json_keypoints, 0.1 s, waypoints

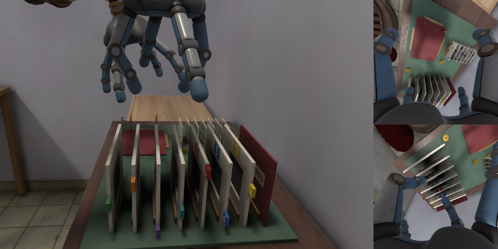R 636 -164 1125, 0 0 -100, 97 26 0, 65, tips 0 -48 179, 146 0 157, 0 36 179, -146 0 157. L 592 108 1067, 26 0 -97, 40 91 11, 195, tips 0 118 174, 118 0 174, 0 -118 174, -118 0 174. Base. Camera 613 -627 1217, 13 93 -34, 99 -12 5
{"right": {"points": [636.4, -164.3, 1244.9, 595.1, -175.0, 1125.0, 677.1, -153.3, 1124.8], "thumb": [0.0, -48.5, 179.1], "index": [145.9, 0.0, 157.5], "middle": [0.0, 36.0, 179.3], "ring": [-145.9, 0.0, 157.5]}, "left": {"points": [561.2, 108.2, 1183.5, 635.6, 206.0, 1079.1, 548.6, 10.4, 1055.9], "thumb": [0.0, 117.8, 174.5], "index": [117.5, 0.0, 174.4], "middle": [0.0, -117.5, 174.4], "ring": [-117.5, 0.0, 174.4]}, "base": [0.0, 0.0, 0.000]}

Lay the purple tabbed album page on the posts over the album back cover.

{"right": {"points": [630.9, -167.2, 1242.1, 599.8, -170.7, 1122.3, 661.0, -163.4, 1122.0], "thumb": [0.0, -35.5, 179.1], "index": [145.4, 0.0, 157.8], "middle": [0.0, 23.0, 179.3], "ring": [-145.4, 0.0, 157.8]}, "left": {"points": [561.4, 108.2, 1183.4, 635.8, 206.0, 1079.0, 548.7, 10.4, 1055.8], "thumb": [0.0, 117.7, 174.5], "index": [118.2, 0.0, 174.6], "middle": [0.0, -117.2, 174.6], "ring": [-117.2, 0.0, 174.6]}, "base": [0.1, 0.2, 0.001]}
